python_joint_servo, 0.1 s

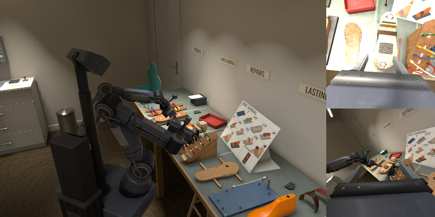R joints 64 -37 -17 137 72 86 83, 264 -328 1183, 97 24 -7, 19 -90 -40, 110. L joints -21 52 28 71 131 -48 19, 577 -146 1020, 41 -34 -84, -66 -75 -2, 72. Torso joints 489. Base. Camera -768 -770 1759, 81 43 -40, 45 -89 -4
right.servo_j([1.124, -0.644, -0.293, 2.397, 1.258, 1.498, 1.453])
right.gripper.move(0.110)
left.servo_j([-0.365, 0.913, 0.492, 1.237, 2.290, -0.835, 0.328])
left.gripper.move(0.072)
torso.move(0.489)
base.move(0.000, 0.000, 0.000)

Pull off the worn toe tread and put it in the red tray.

left.servo_j([-0.368, 0.927, 0.513, 1.224, 2.312, -0.872, 0.300])
